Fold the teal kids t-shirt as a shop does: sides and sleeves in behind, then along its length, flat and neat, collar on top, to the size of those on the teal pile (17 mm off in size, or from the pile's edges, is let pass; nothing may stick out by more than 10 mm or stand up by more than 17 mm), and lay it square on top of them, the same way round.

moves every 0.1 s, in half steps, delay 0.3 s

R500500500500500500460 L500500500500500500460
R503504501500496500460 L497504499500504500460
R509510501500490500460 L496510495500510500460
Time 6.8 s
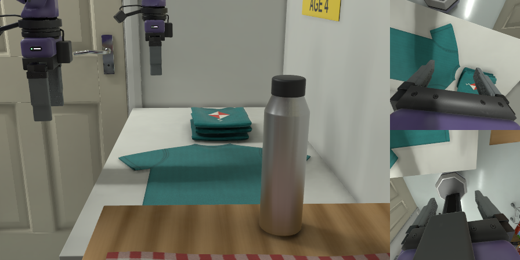C518 R434553439500600500510500401094e408475363 L473551538500600500490500600094e395464530

R516518503500484500480 L494518494500518500470
R522524503500480500500 L491524493500524500500
R527528503500476500500 L488528491500528500500
R529530503500472500500 L488532490500530500500
R529532503500470500500 L487534488500534500500
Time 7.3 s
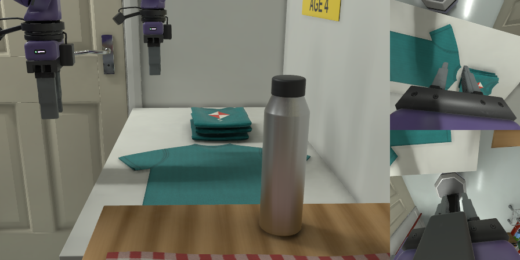C518 R435554439500600500515500401034e409476363 L472553537500600500496500600034e395464531

R531534504500468500500 L486536486500536500500
R533536503500466500500e536532504 L486538486500538500500
R536538504500464500500e536536504 L485540486500538500500
R537540504501464497500e536538504 L485540486500540500500
R540542505502462499500e534538507 L484542485500542500500
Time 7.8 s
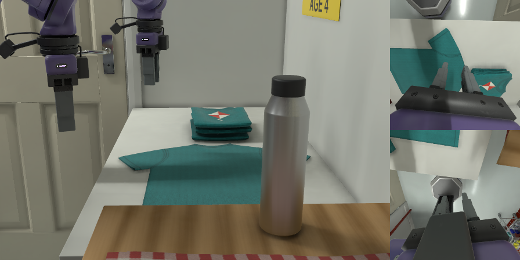C518 R441561440500600500534500406034e414480364 L470559535500600500518500598034e396465533

R540544505500462500500e534538507 L482542485500544500500
R540544505500460500500 L482546485500546500500
R540544505499460498500 L482546485500546500500
R542544504499458498500 L484546485500546500500
R542546504500458500500 L481546483500546500500
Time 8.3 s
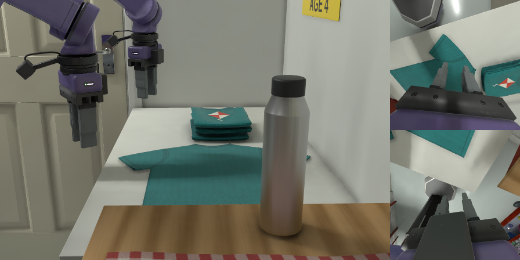C518 R449569441499600500557500418034e422487365 L467568532500600500545500589034e397466536

R542546504500458500500 L481546483500546500500
R542546504502458499500 L481548483500546500500
R543544506501458497500e525542510 L484546485500546500500
R541544507501460497500e525546510 L481546483498546501500
R540544505499460498500 L482546485500544500500
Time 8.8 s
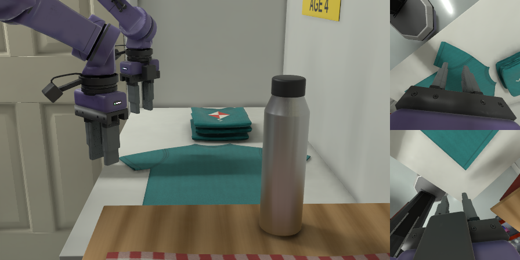C518 R457578442499600500578500437034e428495368 L463577529500600501571500571034e399468539

R540544505500462500500 L484544485500544500500
R537542504500462500500 L484544485500542500500
R537540504500462500500 L484540485500542500500
R536538504500464500500 L485540486500540500500
R536536504500466500500 L485538486500538500500
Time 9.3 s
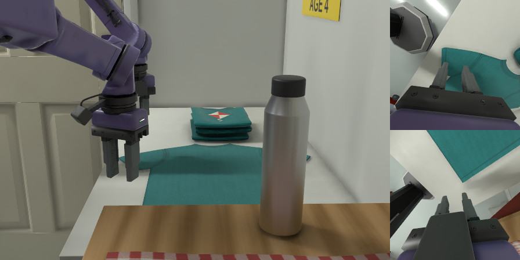C518 R465587443500600500592500461034e433503370 L460586526500600500589500546034e402472542

R533534503502468499500 L485536488500536500500
R531532504501470497500e512536510 L488534490500534500500
R529530503501472497500 L488530490500530500500
R524528502499476498500 L488528490500528500500
R522526503500478500500 L488524491498524501500
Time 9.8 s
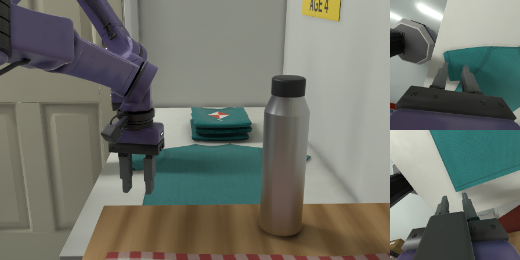C518 R472594444499600500599501485034e436510373 L457594523500600500598500520034e405475543

R518518502500484500500 L491520493497520499500
hold
R504504501
R500500500500498500500
hold
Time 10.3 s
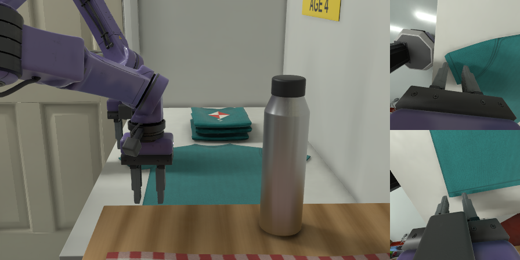C518 R476599444500600500600500499034e438515375 L455599522500600500600500504034e408478544

hold
R500506500 L501506502
R499512503 L499510504
R497518503 L498518505503500501500
R498522505 L496522506
R497524503 L494524506
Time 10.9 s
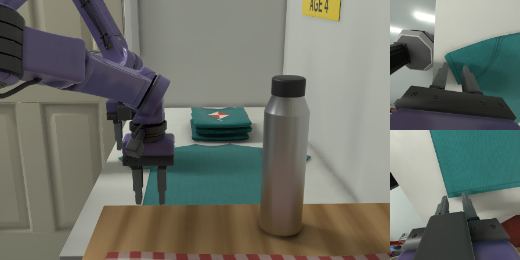C518 R477600444500600500600500502034e438516376 L455600521500600499600500501034e408478545

R497524503 L496524506
R497522503 L496522506
R497518503 L496520506
R497514503
L499506503
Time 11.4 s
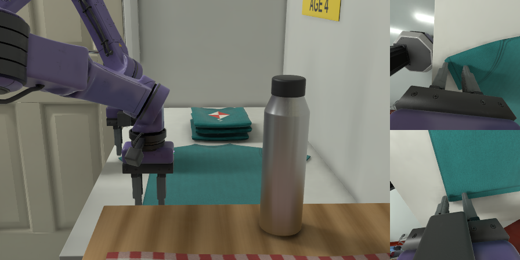C518 R476604445500600500600500501034e439517377 L454604522500600500600500501034e410480544

hold
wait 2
R500500500
R500502500 L500502500
R500506500 L500504500
R500508500 L500506500
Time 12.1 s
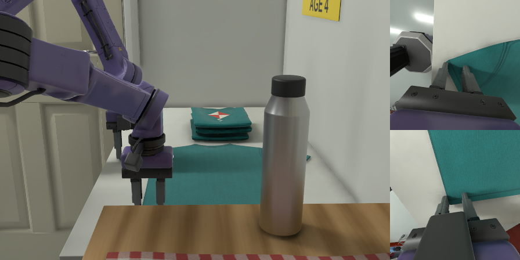C518 R476606445500600500600500501034e439518378 L453606523500600500600500501034e411482543

R500508500 L500508500
R500508500 L500508500
R500508500
L500504500
R500506500500500500500 L500504500500500500497
L500504500500500500496
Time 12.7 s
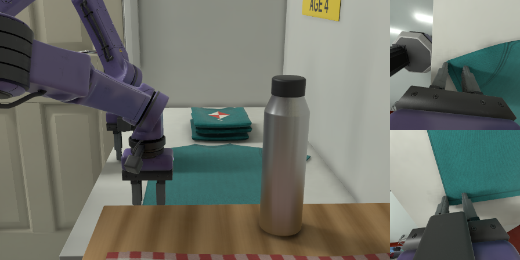C518 R476607445500600500600500501034e439519378 L453607523500600500600500501034e412482543

hold
L500504500500500500503
hold
hold
hold
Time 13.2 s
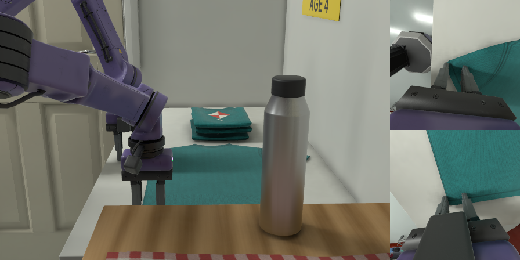C518 R476608445500600500600500501034e439519378 L453608523500600500600500501031e412482543

hold
R500506500500500500494 L500504500500500500495
hold
L500506500
hold
R500506500501500502497 L500504500501500502496
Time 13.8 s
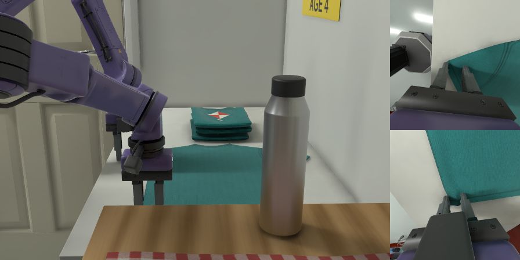C518 R476608445501600500600499501028e439519378 L453608523500600501600500501029e412482543

hold
hold
L500506500
R498506501501500502495 L500506500500500500495
hold
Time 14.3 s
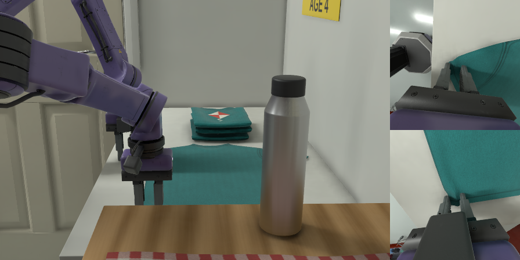C518 R476608445501600500600499501026e439519378 L453608523500600501600500501025e412482543

hold
hold
R499506498499500503496 L501504502500500500496
hold
hold
L500506500
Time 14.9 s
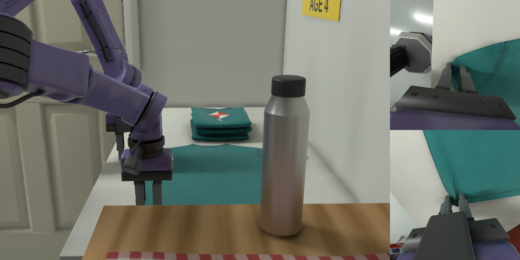C518 R476608445501600500600499501021e439519378 L453608523500600501600500501020e412482543

R500506500500500500496 L500506500498498501496
hold
hold
L502504499500500500500
R500506500501500502496 L502504499501500502496
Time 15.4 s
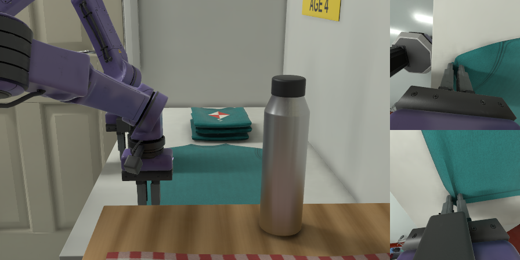C518 R476608445501600500600499501014e439519378 L453608523500600501600500501013e412482543

L502506499
L500506500
L500506500500500500500
R498508501501500502497 L500504500500500500497
L500504500500500500505
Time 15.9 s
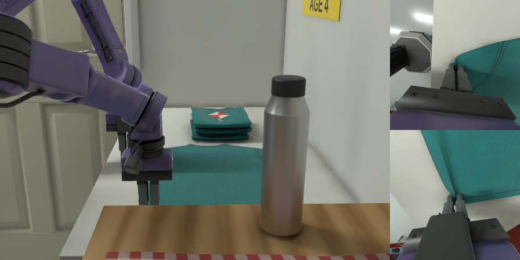C518 R476608445501600500600499501010e439519378 L453608523500600501600500502009e412483543

R497506499 L500506500
hold
L500506500500500500490
R500506500498500501490
L500504500
hold
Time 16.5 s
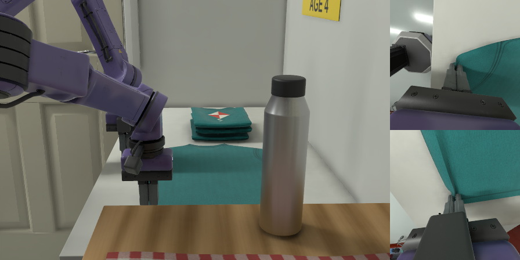C518 R476608445501600501600499502006e439519378 L453608523500600501600500502005e412482543

hold
L500506500
hold
hold
R500508500
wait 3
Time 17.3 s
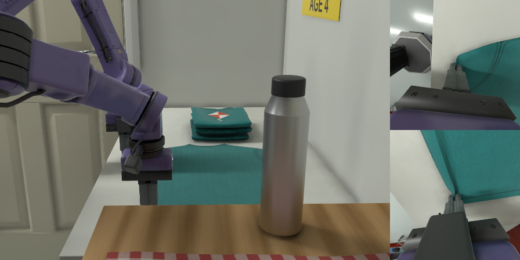C518 R476608445501600500600499502004e439519378 L453608523500600501600500501004e412482543

R500500500 L500498500
R499494498 L500492500
R496494499 L496492501
R489494500 L492492501
R485496499 L485494499
R480496499 L481496500
R478496499 L478498499
R477498500 L477498500
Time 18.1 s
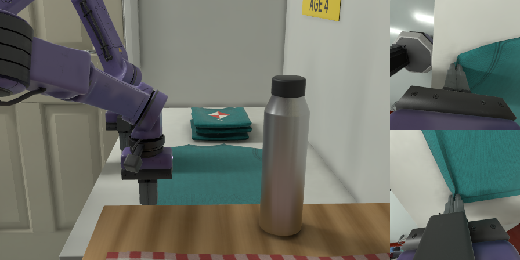C518 R476607445500600500600500502004e439518378 L453607523500600501600500502003e411481543

R477498500501500502500 L475498501
R474498499 L472498499498500501500
R472496499 L474498499
R472498499 L472498499
R472498499e496498489 L475498501
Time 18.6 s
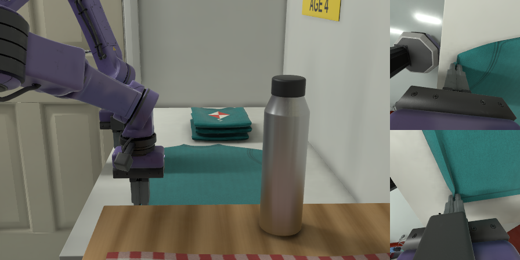C518 R472606445500600500600500502004e438516376 L449606523500600501600500501003e409479542

R474498499e496500489 L475498501
R477498500 L477496500
R478498499 L477498500
R481496500 L480498499
R483498500 L483498500
